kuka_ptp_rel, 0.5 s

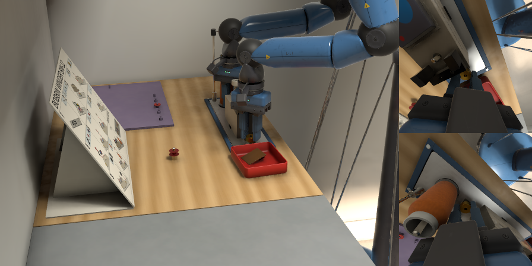R joints -39 9 76 0 -85 129, 399 39 856, 0 0 -100, -100 0 0, 25. L joints 2 -29 111 0 -82 -92, 247 220 856, 0 -1 -100, -100 0 0, 25. Torso joints 831. Base. Camera -351 1471 1480, 47 -78 -41, -86 -51 -3

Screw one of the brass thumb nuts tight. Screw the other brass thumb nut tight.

R: PTP_REL {A1 0.00, A2 0.03, A3 -0.05, A4 0.02, A5 0.01, A6 0.22}
R: GRIP(39.8)
L: PTP_REL {A1 0.07, A2 0.04, A3 -0.04, A4 0.01, A5 -0.04, A6 -0.27}
L: GRIP(39.7)
